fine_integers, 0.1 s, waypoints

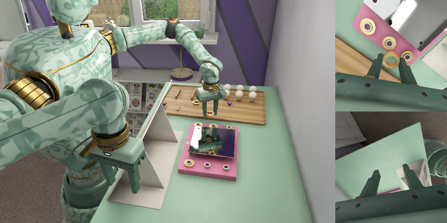R 395 -373 281, 0 0 -100, -99 17 0, 53. L 541 214 97, 1 -2 -100, -91 -41 0, 36. Base. Camera 603 -707 700, -22 81 -54, 97 22 -7
39533,-37269,28103,20208,-24053,-17,5318,54073,21385,9709,26251,-17062,246,3631,0,0,0

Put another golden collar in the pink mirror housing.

39523,-37304,28100,20212,-24060,-25,5318,54478,13536,9688,26402,-17038,416,2633,12,16,0
